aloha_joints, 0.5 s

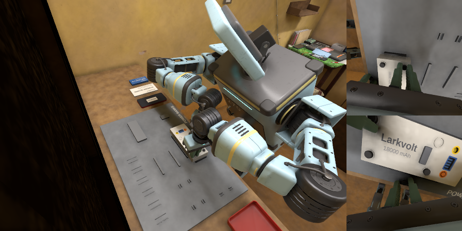R joints 127 13 -87 122 94 -92 78, 340 2 846, 0 0 -100, 52 -86 0, 20. L joints 137 33 -96 117 -78 79 -12, 434 79 868, -1 -13 -99, 100 -9 0, 11. Torso joints 291. Base. Camera 754 408 1483, -39 -62 -68, -87 49 5
[2.396, 0.570, -1.671, 2.041, -1.365, 1.382, -0.206, 0.10, 2.216, 0.224, -1.517, 2.128, 1.646, -1.604, 1.364, 0.18, 0.291, 0.000, 0.000, 0.000]

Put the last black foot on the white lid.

[2.395, 0.571, -1.672, 2.042, -1.367, 1.381, -0.206, 0.00, 2.217, 0.223, -1.516, 2.128, 1.647, -1.605, 1.365, 0.00, 0.290, 0.000, 0.000, 0.000]
